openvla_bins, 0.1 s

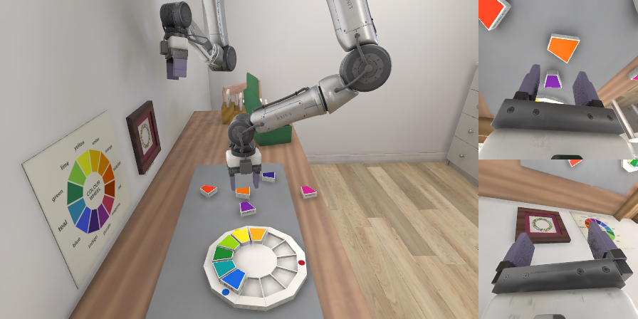R -200 -270 872, -4 98 18, 42 18 -89, 94. L 15 71 828, 3 89 45, 99 -10 12, 58. Base. Camera 514, -4 -89 -45

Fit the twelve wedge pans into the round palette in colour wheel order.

128 128 128 128 128 128 255 127 129 134 128 138 133 159 128 128 128
